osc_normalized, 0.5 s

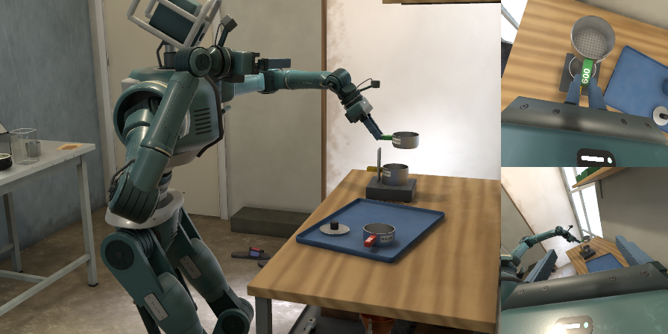R 335 -204 480, 56 82 -7, 82 -57 -4, 110. L 564 344 195, 60 -6 -80, -12 -99 -2, 15. Base. Camera 643 -1630 626, -23 94 -26, 97 23 -3

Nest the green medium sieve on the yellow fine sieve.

[0.000, 0.000, 0.000, 0.000, 0.000, 0.000, -1.00, -0.155, 0.037, -0.190, 0.000, 0.000, 0.000, 0.99, 0.000, 0.000, 0.000]
